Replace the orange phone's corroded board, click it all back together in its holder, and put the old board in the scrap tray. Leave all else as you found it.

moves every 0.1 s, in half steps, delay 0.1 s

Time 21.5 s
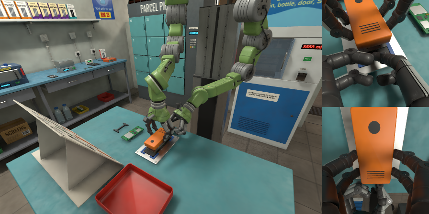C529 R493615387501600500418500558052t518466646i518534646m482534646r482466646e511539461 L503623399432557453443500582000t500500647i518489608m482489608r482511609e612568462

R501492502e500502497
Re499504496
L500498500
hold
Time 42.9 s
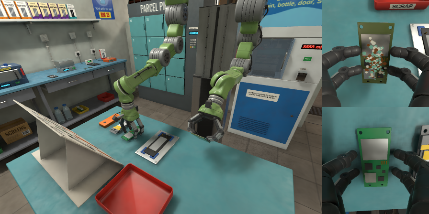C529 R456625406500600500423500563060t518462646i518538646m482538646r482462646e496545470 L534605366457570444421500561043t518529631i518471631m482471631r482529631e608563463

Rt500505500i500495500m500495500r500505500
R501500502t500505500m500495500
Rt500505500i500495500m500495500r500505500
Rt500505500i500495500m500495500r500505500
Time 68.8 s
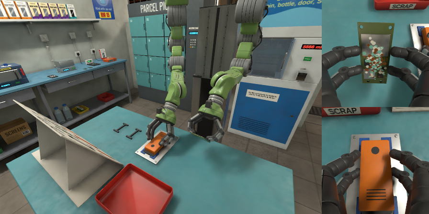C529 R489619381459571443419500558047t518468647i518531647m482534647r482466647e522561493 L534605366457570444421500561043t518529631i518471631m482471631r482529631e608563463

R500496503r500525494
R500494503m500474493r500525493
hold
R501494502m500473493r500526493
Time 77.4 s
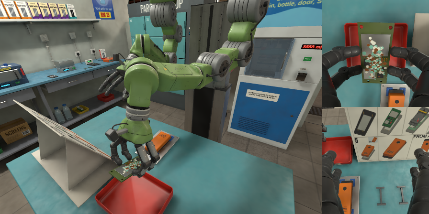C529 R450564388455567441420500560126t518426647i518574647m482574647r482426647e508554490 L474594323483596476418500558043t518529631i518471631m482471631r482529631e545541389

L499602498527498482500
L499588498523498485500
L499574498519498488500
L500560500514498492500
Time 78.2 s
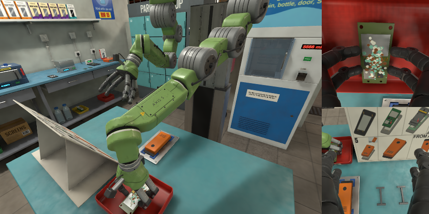C529 R450564388455567440420500560126t518426647i518574647m482574647r482426647e508554490 L474626323501600500417501556043t518529631i518471631m482471631r482529631e527532371

Lt500499500i500501500m500501500r500499500
Lt500501500i500499500m500499500r500501500
Lt500502500i500498500m500498500r500502500
Lt500503500i500497501m500497501r500503500
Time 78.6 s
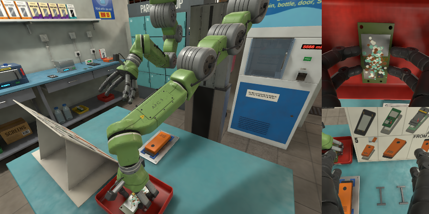C529 R450564388455567440420500560126t518426647i518574647m482574647r482426647e508554490 L474627323500600500417501556043t518530631i518470631m482470631r482529631e526532370

Lt500504503i500495504m500495504r500506504
hold
hold
hold
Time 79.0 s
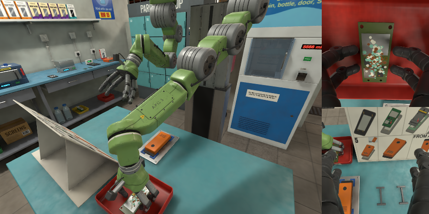C529 R450564388455567440420500560126t518426647i518574647m482574647r482426647e508554490 L474627323500600499417501556053t518534634i518465635m482465635r482535635e526532370

L502496503
L502494503
hold
hold
hold
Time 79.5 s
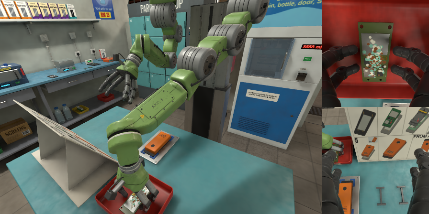C529 R450564388455567440420500560126t518426647i518574647m482574647r482426647e508554490 L474627323500600499417501556053t518534634i518465635m482465635r482535635e526532370

hold
L504468502
L504440502t500503503i500498503m500498503r500502503e523520520
L506426508495500504500t500507510i500492511m500492511r500508511
L510428513489500509500t500514512i500488511m500488511r500512511
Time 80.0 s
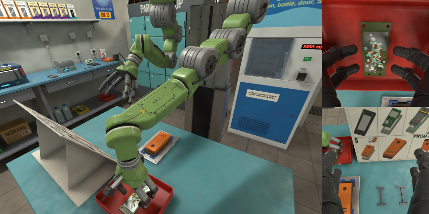C529 R450564388455567440420500560126t518426647i518574647m482574647r482426647e508554490 L474621323500600499417501556055t518535635i518464636m482464636r482536636e529534372

L512438516480500513500t500513508i500487507m500487507r500513507
L513454517473500518500
L513462520470500520500t500503500
L512462519470500520500t500502500
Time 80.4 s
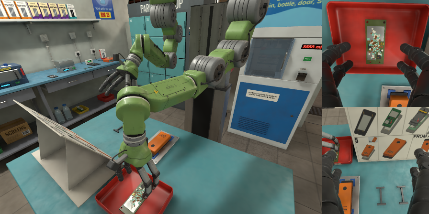C529 R450564389455567440420500560126t518426647i518574647m482574647r482426647e508554490 L476608325490598485417500556084t518550647i518449647m482449647r482551647e540543384

L513464517470500520500
L515464519469500522500
L515464519467500520500
Re499498498 L512464519467500520500e553540553
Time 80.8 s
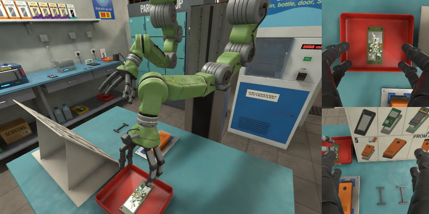C529 R450564388455567440420500560126t518426647i518574647m482574647r482426647e508554490 L478600328476590464417500556088t518552647i518448647m482448647r482552647e553553398

L512466519470500520500
L512470516473500518500
L507480510483500511500
L504494505494500505500
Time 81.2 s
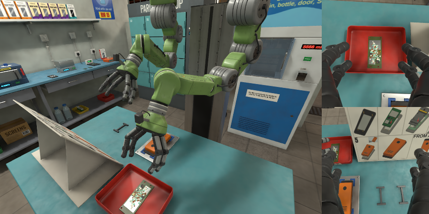C529 R450564389455567440420500560126t518426647i518574647m482574647r482426647e508554490 L480593331464576447417500556088t518552647i518448647m482448647r482552647e564559408

L500498500
hold
hold
hold
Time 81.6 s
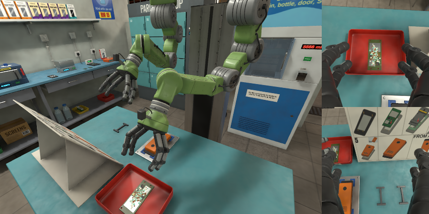C529 R450564388455567441420500560126t518426647i518574647m482574647r482426647e508554490 L480592331462574445417500556088t518552647i518448647m482448647r482552647e566560409

L502498503
hold
hold
hold
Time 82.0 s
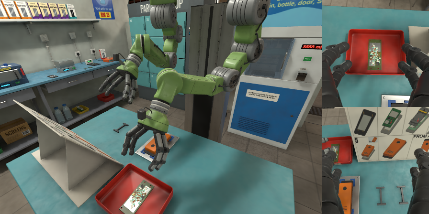C529 R450564389455567440420500560126t518426647i518574647m482574647r482426647e508554490 L480592331462574445417500556088t518552647i518448647m482448647r482552647e566560409

hold
hold
hold
hold
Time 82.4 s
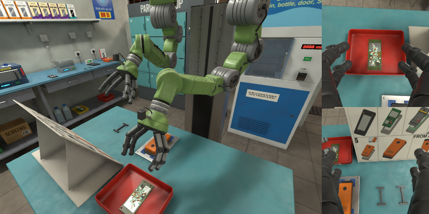C529 R450564388455567440420500560126t518426647i518574647m482574647r482426647e508554490 L480592331462574445417500556088t518552647i518448647m482448647r482552647e566560409

hold
hold
hold
hold
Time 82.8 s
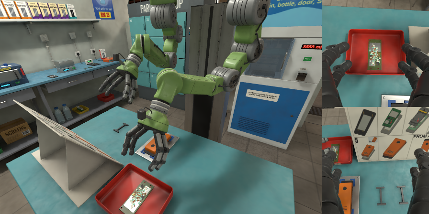C529 R450564388455567440420500560126t518426647i518574647m482574647r482426647e508554490 L480592331462574445417500556088t518552647i518448647m482448647r482552647e566560409

done
